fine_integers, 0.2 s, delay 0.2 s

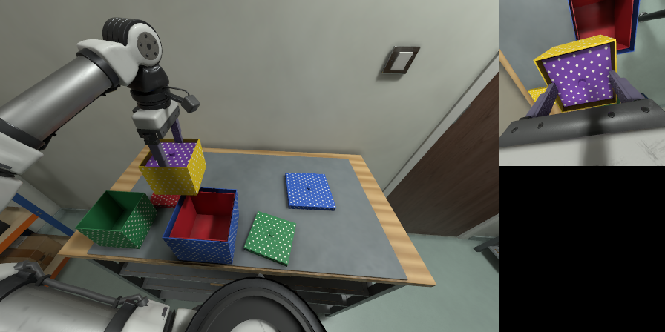R 586 229 308, -1 2 -100, -100 -4 1, 92. Base. Camera 252 6 588, 72 6 -69, 8 -100 0
58629,22902,30792,-22594,21693,362,9200,0,0,0

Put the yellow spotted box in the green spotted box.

55034,33066,30237,-22267,22104,389,9721,6,-1,1
